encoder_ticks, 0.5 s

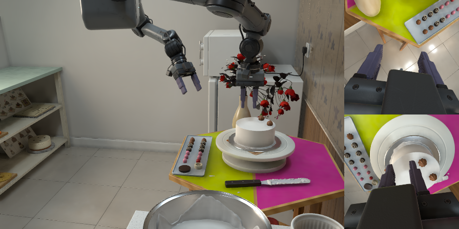R joints 79 32 -102 92 -73 -10 75, 478 -163 191, 0 1 -100, 97 -25 0, 30. L joints 5 60 -51 132 -31 -35 49, 299 110 183, 32 -53 -78, -85 -52 0, 70. Torso joints 642. Base. Camera 150 -1261 553, 4 94 -33, 100 -5 -3
2952,2407,891,3096,1222,1939,2899,30,2107,2726,1470,3553,1699,1647,2609,70,642,0,0,2048

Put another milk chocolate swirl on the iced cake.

2865,2351,858,3183,1258,1823,3030,30,2105,2725,1469,3549,1703,1648,2603,70,644,0,0,2048
